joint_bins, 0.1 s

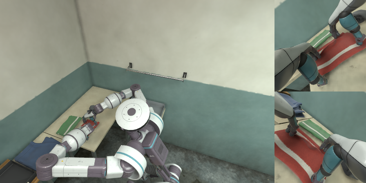R joints 127 53 -99 116 51 -59 62, 768 -152 830, 7 1 -100, 97 22 7, 103, tips 22 -11 150, 30 114 155, 6 112 154. L joints 139 35 -113 123 47 -72 97, 705 20 831, 9 1 -100, -99 5 -9, 84, tips 21 -6 153, 30 -111 155, 6 -110 155. Torso joints 292. Base. Camera -184 651 2093, 34 -73 -59, -90 -43 1

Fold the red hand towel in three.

128 128 128 128 128 128 128 241 128 130 129 128 128 128 128 129 128 128 129 128 127 129 129 127 200 128 128 128 128 128 128 128 128 128 128 128 128 128
